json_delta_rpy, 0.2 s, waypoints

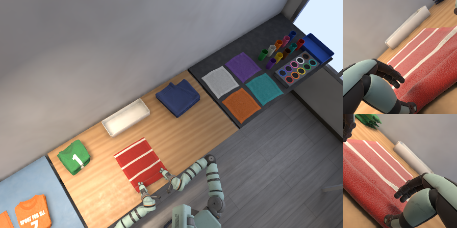R 538 -89 831, 25 10 -96, 97 -1 25, 34, tips 13 16 104, 18 62 105, 3 64 105. L 553 76 833, 25 -12 -96, -97 6 -25, 39, tips 13 -13 105, 18 -65 106, 3 -65 105. Base. Camera 329 121 2662, 28 -28 -92, -62 -79 5

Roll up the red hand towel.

{"right": {"position": {"x": 0.1, "y": -0.6, "z": -1.7}, "rotation": {"roll": 0.0, "pitch": -0.1, "yaw": 0.0}, "grip": 0.35, "thumb": {"thumb_x": 0.0, "thumb_y": 2.9, "thumb_z": 0.0}, "index": {"index_x": 0.0, "index_y": -3.3, "index_z": 0.0}, "middle": {"middle_x": 0.0, "middle_y": -4.5, "middle_z": -0.1}}, "left": {"position": {"x": -1.0, "y": -0.1, "z": -1.6}, "rotation": {"roll": 0.0, "pitch": 0.3, "yaw": 0.0}, "grip": 0.40, "thumb": {"thumb_x": 0.5, "thumb_y": -8.4, "thumb_z": -1.5}, "index": {"index_x": 0.0, "index_y": 6.0, "index_z": -1.0}, "middle": {"middle_x": 0.0, "middle_y": 2.8, "middle_z": 0.0}}}
